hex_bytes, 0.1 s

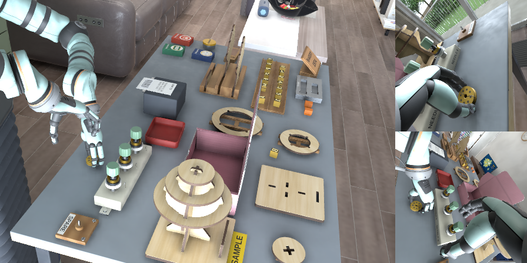R -216 551 713, 0 100 0, 85 0 52, 70, tips 13 -2 104, 20 81 105, 6 80 105. L -209 719 835, 0 100 0, -55 0 83, 34, tips 13 -16 104, 20 -62 105, 5 -62 105. Camera 732, 6 58 81, 99 -10 0

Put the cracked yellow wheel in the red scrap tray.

8008008008008008002168008008008008008008008008008008008007FF7FD7E0C2F8017D88028008008008007DA802
